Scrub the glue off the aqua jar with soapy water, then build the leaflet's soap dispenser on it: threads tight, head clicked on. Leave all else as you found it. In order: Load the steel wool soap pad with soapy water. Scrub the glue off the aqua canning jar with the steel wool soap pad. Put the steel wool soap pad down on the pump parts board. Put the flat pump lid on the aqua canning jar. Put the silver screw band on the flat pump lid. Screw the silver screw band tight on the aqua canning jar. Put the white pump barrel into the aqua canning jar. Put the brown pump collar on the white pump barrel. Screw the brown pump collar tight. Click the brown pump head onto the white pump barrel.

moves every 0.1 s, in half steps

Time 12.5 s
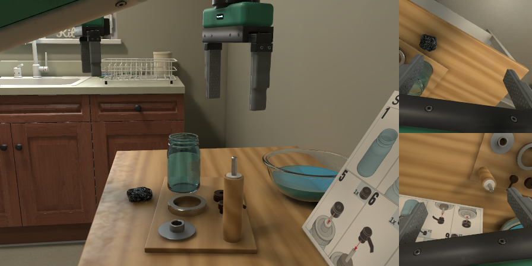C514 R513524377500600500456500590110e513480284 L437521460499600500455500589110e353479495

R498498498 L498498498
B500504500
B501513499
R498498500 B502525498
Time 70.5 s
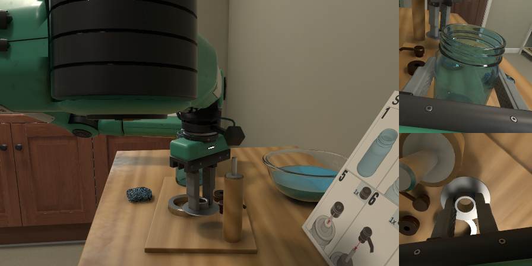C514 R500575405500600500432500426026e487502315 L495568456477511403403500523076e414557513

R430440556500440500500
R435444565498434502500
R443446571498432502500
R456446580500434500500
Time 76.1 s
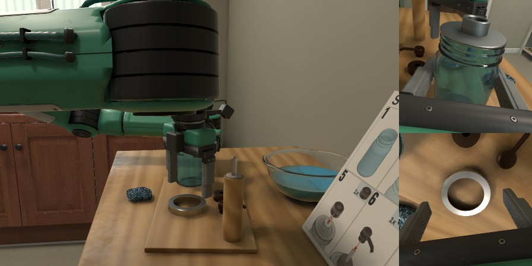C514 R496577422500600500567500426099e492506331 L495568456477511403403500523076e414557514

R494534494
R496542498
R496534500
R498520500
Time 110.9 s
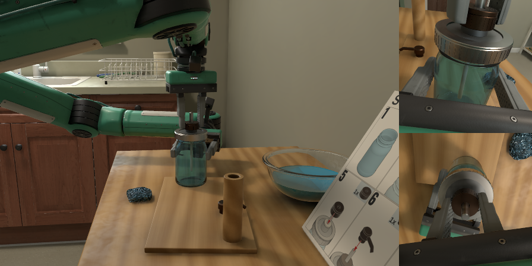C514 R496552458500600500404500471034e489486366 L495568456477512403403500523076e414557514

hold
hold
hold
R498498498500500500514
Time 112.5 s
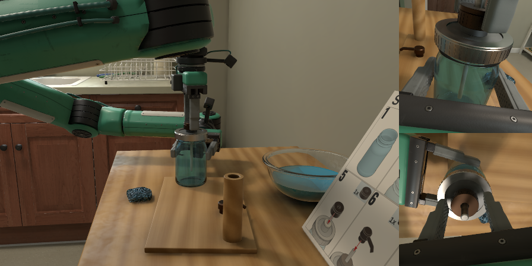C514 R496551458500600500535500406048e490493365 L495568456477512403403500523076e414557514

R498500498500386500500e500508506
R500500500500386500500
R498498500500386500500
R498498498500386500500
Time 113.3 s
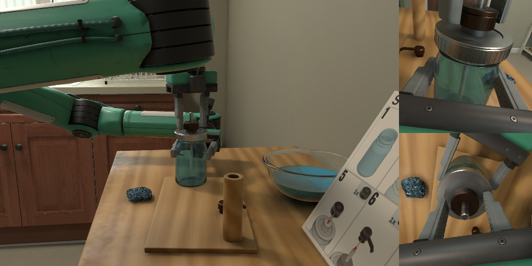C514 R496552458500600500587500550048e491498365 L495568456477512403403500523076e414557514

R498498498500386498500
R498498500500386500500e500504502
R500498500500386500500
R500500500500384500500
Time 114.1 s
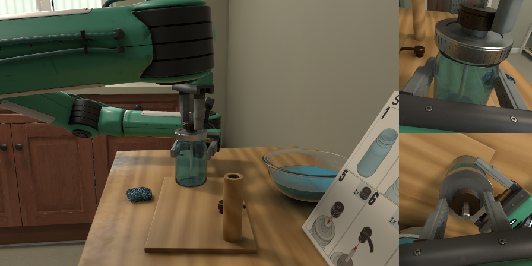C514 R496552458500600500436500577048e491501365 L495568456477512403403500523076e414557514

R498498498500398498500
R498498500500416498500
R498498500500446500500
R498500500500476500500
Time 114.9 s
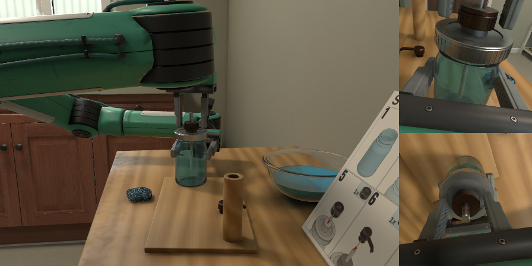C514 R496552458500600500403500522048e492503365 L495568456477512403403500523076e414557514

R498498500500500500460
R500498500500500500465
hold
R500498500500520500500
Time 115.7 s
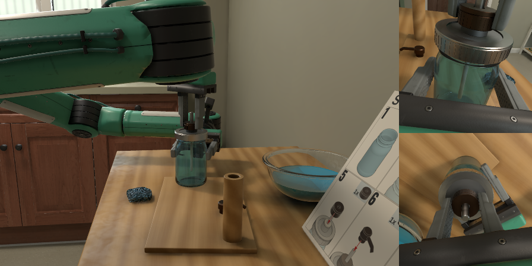C514 R496552458500600500428500569034e491501365 L495568456477512403403500523076e414557514

R500498498500616500500
R500498498500616500500
R500498498502616500500
R500498498502616500500
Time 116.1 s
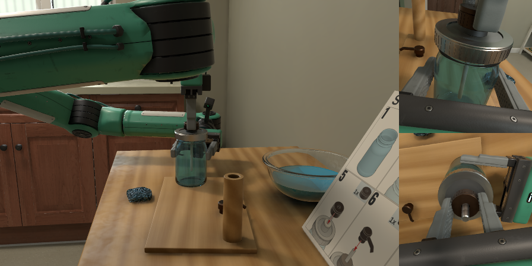C514 R496552458500600500507500600034e491500365 L495568456477512403403500523076e414557514

R502498498500616500500
R500498498500616500500e498488502
R500498496502618500500
R500498496502618498500
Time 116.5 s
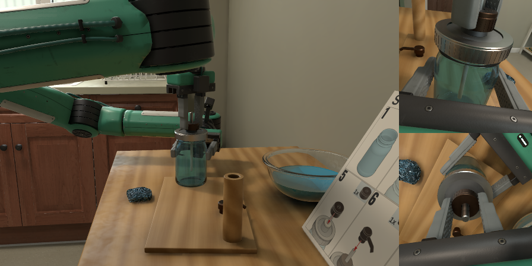C514 R496552458500600500581500558034e491498365 L495568456477512403403500523076e414557514

R500498498500616500500
R500498498500616500500
R500498496500616498500
R500498496500616498500
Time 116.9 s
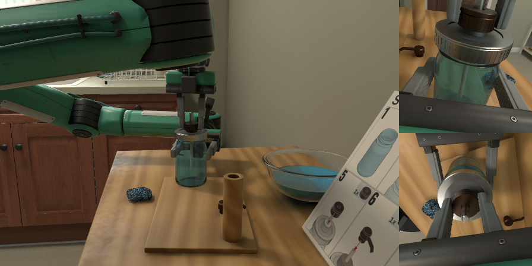C514 R496552458500600500597500476034e491497365 L495568456477512403403500523076e414557514

R500498496500618500500e498490500
R498498498500616500500
R498498498500614500500
R498498498500614500500
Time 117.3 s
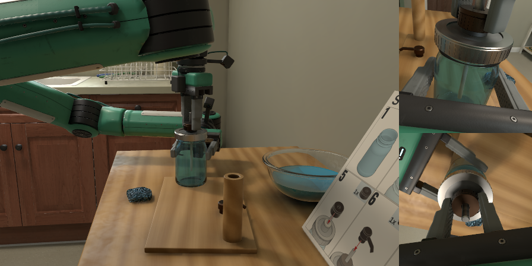C514 R496552458500600500543501410034e491494365 L495568456477512403403500523076e414557514

R498498498500616500500
R498498498500616500500e496484504
R498498498500616500500
R498498498500614500500
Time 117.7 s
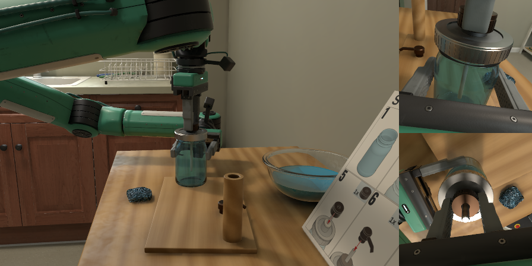C514 R496552458500600501458500409034e490491365 L495568456477512403403500523076e414557514

R498498498500616500500
R498498500500604500500
R498498500500586500500
R498498498500556500500
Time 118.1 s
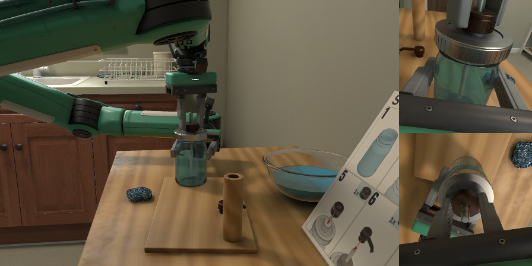C514 R496552458500600500407500464034e489488366 L495568456477511403403500523076e414557514

R498498498500524500500
hold
hold
R498498500500500500514
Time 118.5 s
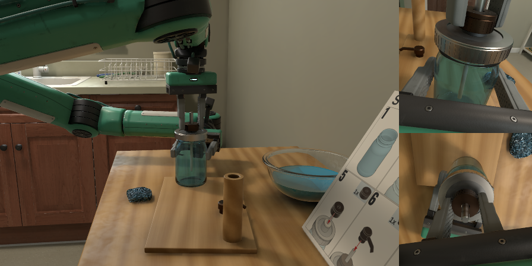C514 R496552458500600500403500474034e489488366 L495568456477512403403500523076e414557514

hold
hold
hold
R500498498500494500500
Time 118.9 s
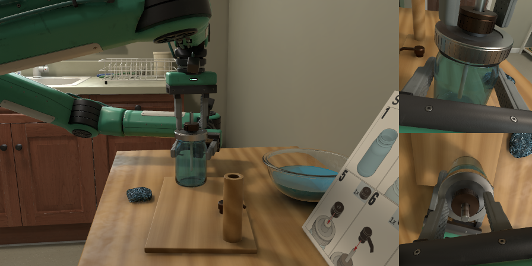C514 R496552458500600500403500475048e489488366 L495568456477512403403500523076e414557514

R500498498500472500500
R498498498500444500500
R498500498500420500500
R498498498500404500500
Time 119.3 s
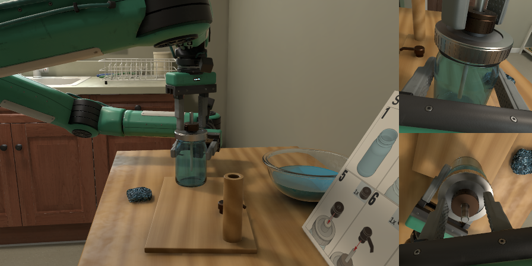C514 R496552458500600500420500440048e490490365 L495568456477512403403500523076e414557514

R498498498500396500500e502512502
R498498498500394500500
R498498498500394498500
R498498498500396498500
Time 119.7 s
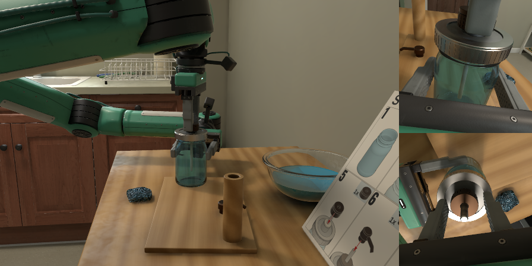C514 R496552458500600500487500401048e490492365 L495568456477512403403500523076e414557514

R498498500500396500500
R500500500500396500500
R500500498500394500500
R498498498500394500500
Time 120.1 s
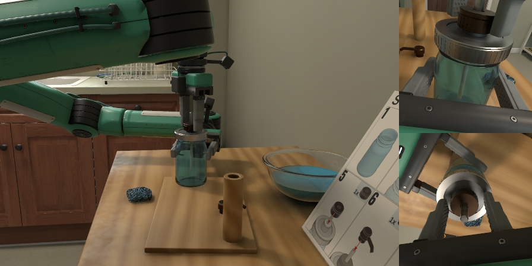C514 R496552458500600500562500421048e491495365 L495568456477512403403500523076e414557514

R498498500500396500500
R498498498500396500500e500506504
R498498498500394500500
R498498498500396500500
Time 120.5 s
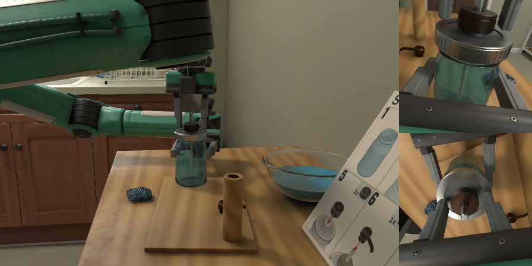C514 R496552458500600500599500490048e491496365 L495568456477512403403500523076e414557514

R498500500500396500500
R500498500502398500500
R500498500500414500500
R498498498500438500500
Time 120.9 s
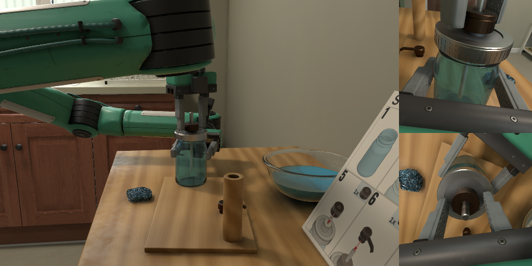C514 R496552458500600500581500559048e491499365 L495568456477512403403500523076e414557514

R498498500500466500500
hold
hold
R498500498500502500460
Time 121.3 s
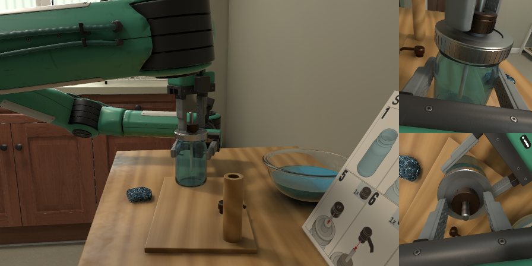C514 R496552458500600500571500571048e491499365 L495568456477512403403500523076e414557514

R498500498500500500460
R498498498500500500460
R498498498500500500490
R498498498500500500490
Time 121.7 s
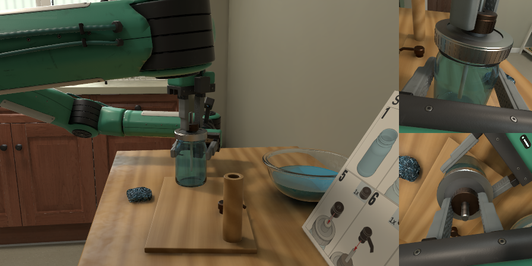C514 R496552458500600500571500571034e491499365 L495568456477512403403500523076e414557514

R498498498500518500490
R498498498500544500500
R498498498500570500500
R498498498500590500500e498490502
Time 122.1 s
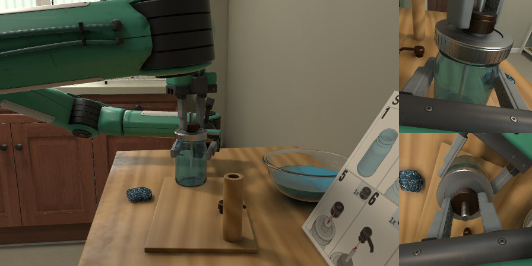C514 R496552458500600500589500545034e491499365 L495568456477512403403500523076e414557514

R498498498500602500500
R498498500500606500500
R498498500500606500500
R498498498500606498500
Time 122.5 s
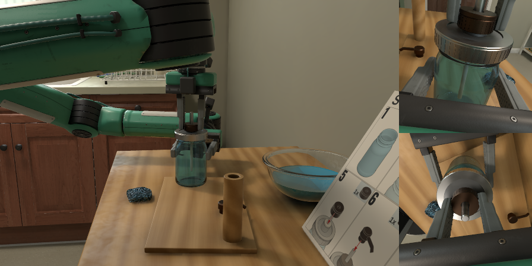C514 R496552458499600500595501469034e491497365 L495568456477511403403500523076e414557514

R500498498500606498500
R500498498500606500500
R500498498500606500500e496484506
R500498498500606500500
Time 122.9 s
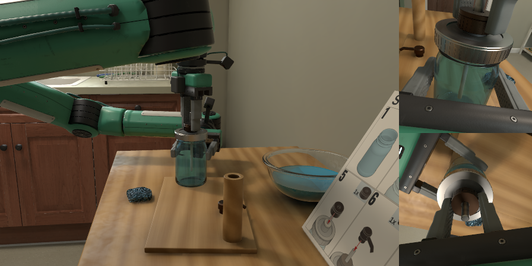C514 R496552458499600500544501410034e491494365 L495568456477512403403500523076e414557514

R500498498500606500500
R500498498500604500500
R502498498500594500500
R502498498500578500500
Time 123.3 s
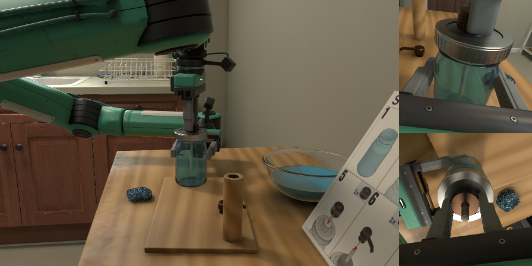C514 R496553458500600501469501405034e490492365 L495568456477512403403500523076e414557514

R502498498500556500500
R500498496500536498500
R500498496498522498500
R500498496498512500500
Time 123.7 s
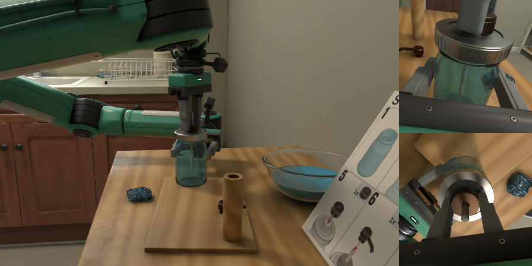C514 R496553458500600501443501418034e490490365 L495568456476512404403500524076e415556513

hold
hold
R500498496500502500521
hold
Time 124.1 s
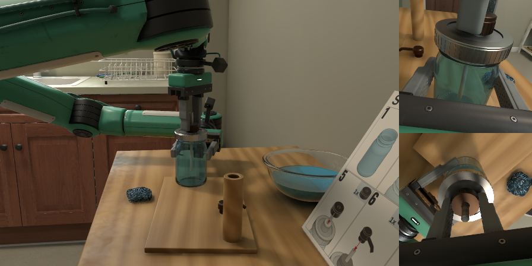C514 R496553458500600500442500418035e490490365 L495568456476512404403500524076e415556513

hold
hold
R498494500
R498478500
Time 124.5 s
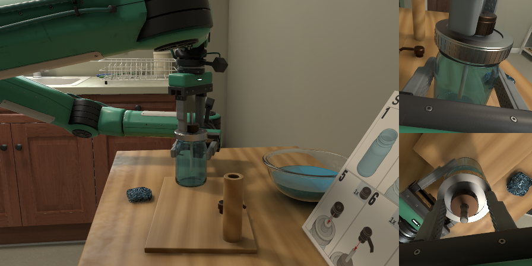C514 R496552458500600500441500419055e490490365 L495568456477511403403500523076e414557514

R500456496
R507428481
R515422463
R527470432500498500500
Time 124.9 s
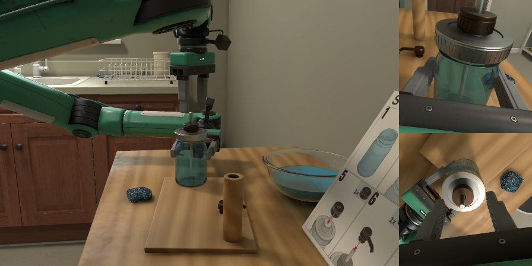C514 R498539454500600501441501419055e489484361 L495568456477511403403500523076e414557514

R539530411500492500500
R541568409500472500500
R536582417498450500500
R533586427498436500500
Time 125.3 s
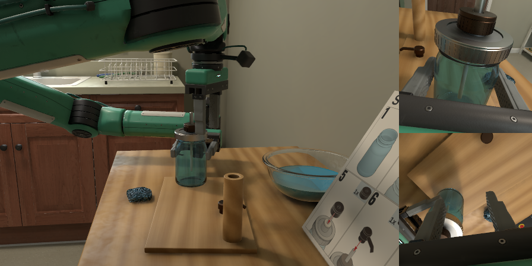C514 R506551435500600500460500408055e491492343 L495568456477511403403500523076e414557514

R531584433500432500500
R529586436500434500500e500542448
R526580442500442498500
R517558459500464498500
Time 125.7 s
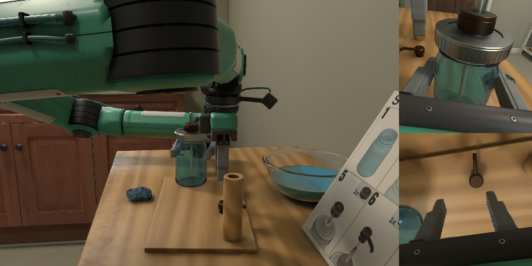C514 R513570421500600500507500400055e491502331 L495568456477511403403500523076e414557514

R510536473500484500500
R503516488
hold
R498498500
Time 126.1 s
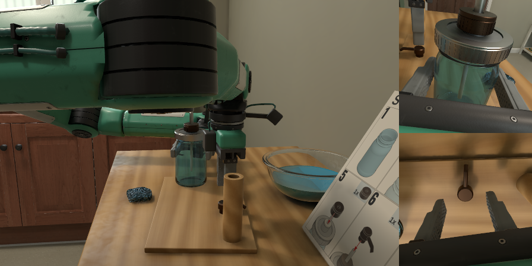C514 R514575417500600500515500401055e491504328 L495568456477511403403500523076e414557514

hold
R498500500500500500491
R496510500
R496522500
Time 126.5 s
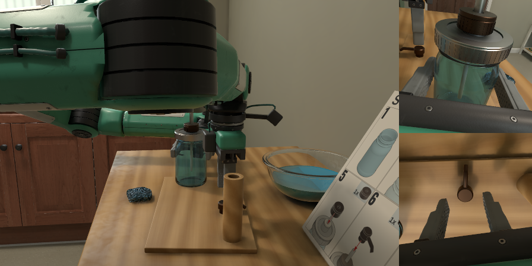C514 R514576417500600500514500401046e491505328 L495568456477511403403500523076e414557514

R496534498
R496540498
R498532498
R498518500
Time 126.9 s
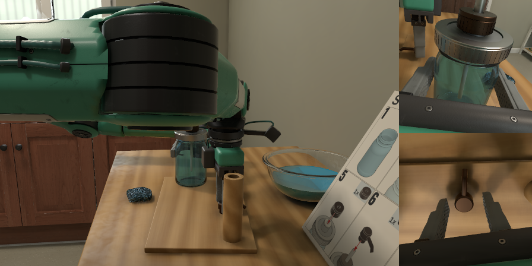C514 R514584417500600500515500401046e491509329 L495568456477511403403500523076e414557514

hold
R498500500
R498498500
hold
